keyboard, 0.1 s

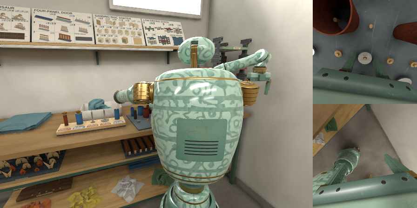R 611 178 915, 0 100 0, 100 0 -7, 110. L -3 417 1151, 0 100 0, 93 0 36, 50. Base. Camera 445, 0 26 97, 100 1 0

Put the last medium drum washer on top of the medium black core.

L> x26
